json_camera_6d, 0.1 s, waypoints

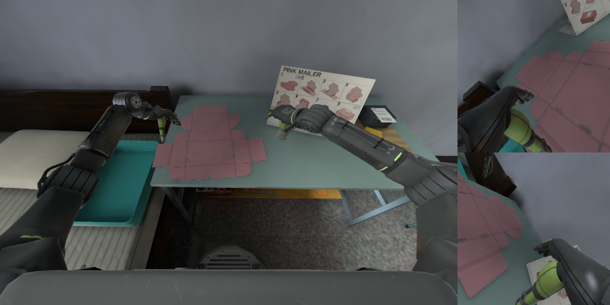R 197 -109 679, 7 33 94, -49 -81 32, 96, tips 15 -11 123, 21 105 124, 4 106 125, -13 106 122, -28 104 103. L -262 -99 741, 10 69 71, -37 69 -62, 96, tips 15 12 123, 21 -105 124, 4 -106 125, -13 -106 122, -28 -104 103. Base. Head 0 53. Camera 1431, 0 -61 -80
{"right": {"position": [0.197, -0.109, 0.679], "rotation": [-0.867, 0.488, -0.107, -0.494, -0.810, 0.316], "gripper": 0.096, "thumb": [0.015, -0.011, 0.123], "index": [0.021, 0.105, 0.124], "middle": [0.004, 0.106, 0.125], "ring": [-0.013, 0.106, 0.122], "little": [-0.028, 0.104, 0.103]}, "left": {"position": [-0.262, -0.099, 0.741], "rotation": [0.922, 0.202, -0.330, -0.373, 0.692, -0.619], "gripper": 0.096, "thumb": [0.015, 0.012, 0.123], "index": [0.021, -0.105, 0.124], "middle": [0.004, -0.106, 0.125], "ring": [-0.013, -0.106, 0.122], "little": [-0.028, -0.104, 0.103]}, "base": [0.000, 0.000, 0.000], "head": [0.001, 0.918]}

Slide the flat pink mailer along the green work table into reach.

{"right": {"position": [0.177, -0.119, 0.695], "rotation": [-0.877, 0.466, -0.118, -0.475, -0.801, 0.364], "gripper": 0.090, "thumb": [0.015, -0.007, 0.124], "index": [0.021, 0.101, 0.125], "middle": [0.004, 0.101, 0.125], "ring": [-0.013, 0.101, 0.122], "little": [-0.028, 0.100, 0.104]}, "left": {"position": [-0.276, -0.106, 0.736], "rotation": [0.922, 0.211, -0.324, -0.375, 0.690, -0.619], "gripper": 0.089, "thumb": [0.015, 0.007, 0.124], "index": [0.021, -0.101, 0.125], "middle": [0.004, -0.101, 0.125], "ring": [-0.013, -0.101, 0.122], "little": [-0.028, -0.100, 0.104]}, "base": [0.000, 0.000, 0.001], "head": [0.007, 0.914]}
